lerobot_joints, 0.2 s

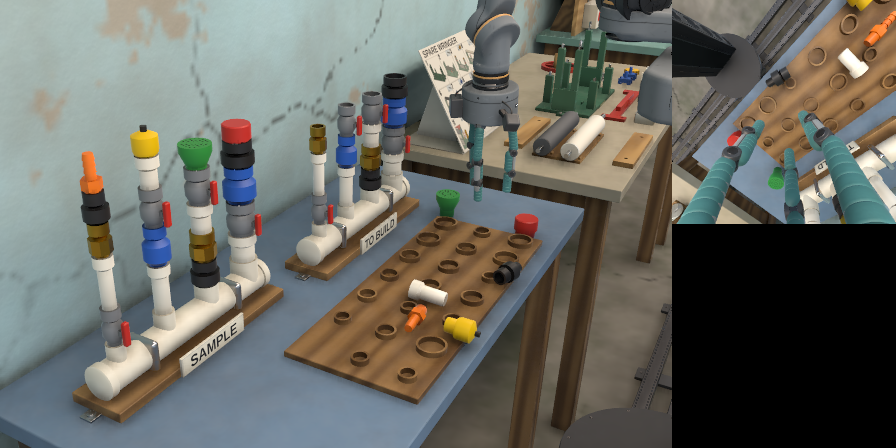R joints -12 -37 45 131 -14 9 60, 390 220 942, -2 -7 -100, 3 100 -7, 62. Torso joints 910. Base. Camera -55 1526 1504, 46 -78 -43, -86 -51 0
{"j1.pos": -11.8, "j2.pos": -36.9, "j3.pos": 44.8, "j4.pos": 131.2, "j5.pos": -13.8, "j6.pos": 9.5, "j7.pos": 59.6, "grip.pos": 48, "t1.pos": 910.1, "forward.pos": 0.0, "left.pos": 0.0, "turn_left.pos": 0.0}

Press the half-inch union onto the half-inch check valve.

{"j1.pos": -2.6, "j2.pos": -56.5, "j3.pos": 52.5, "j4.pos": 127.5, "j5.pos": -18.5, "j6.pos": 3.3, "j7.pos": 81.9, "grip.pos": 48, "t1.pos": 910.1, "forward.pos": 0.0, "left.pos": 0.2, "turn_left.pos": 0.0}
